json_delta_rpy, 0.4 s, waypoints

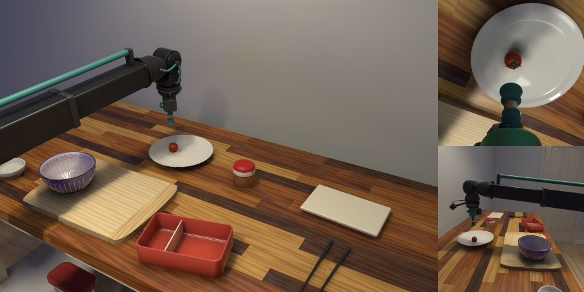R 604 -682 105, 0 0 -100, 0 -100 0, 40. Camera -568 -551 676, 85 -20 -49, -24 -97 -1

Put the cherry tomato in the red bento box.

{"arm": {"position": {"x": -3.5, "y": -3.3, "z": -57.9}, "rotation": {"roll": -0.1, "pitch": 0.0, "yaw": 0.0}}}
